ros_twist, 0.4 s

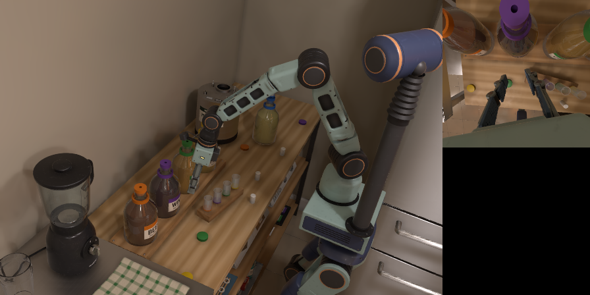R 491 197 192, 17 7 -98, 35 -94 -1, 48. Base. Camera -106 1317 1219, 34 -75 -56, -88 -47 9

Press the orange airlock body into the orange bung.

twist: {linear: {x: -0.065, y: -0.133, z: -0.079}, angular: {x: 0.01, y: -0.06, z: -0.14}}
gripper: {position: 0.048}
cmd_vel: {linear: {x: 0.000, y: 0.000}, angular: {z: 0.000}}
